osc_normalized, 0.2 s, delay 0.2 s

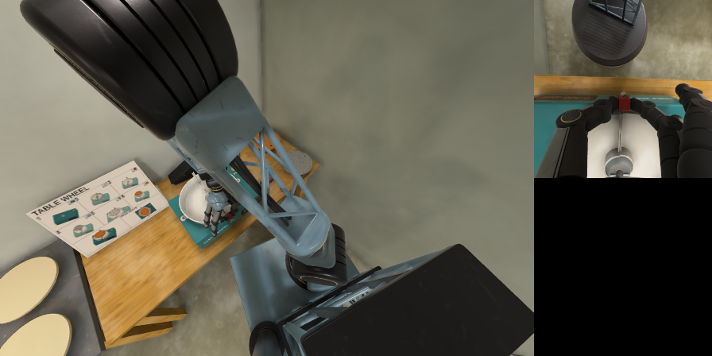R 381 196 883, -23 0 -97, -32 94 7, 12, tips 0 -18 174, 30 95 176, 0 18 176, -30 99 175. Camera 6 174 1626, 54 -23 -81, -40 -92 0

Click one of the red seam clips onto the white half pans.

[-0.004, 0.002, 0.039, 0.000, 0.000, 0.000, 1.00, 0.000, 0.000, 0.000, 0.000, 0.000, 0.000, 0.000, 0.000, 0.000, 0.000, 0.000, 0.000]
